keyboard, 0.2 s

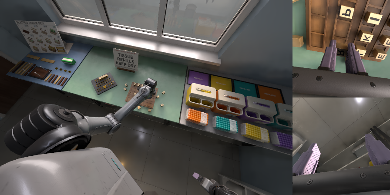R 346 765 -236, 0 100 0, -71 0 71, 94. L 32 788 362, 0 100 1, 25 -1 97, 23. Base. Head 45 66. Camera 1653, 0 91 41, 100 0 0

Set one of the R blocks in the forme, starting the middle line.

L> a35 r5 w18 q4 x23
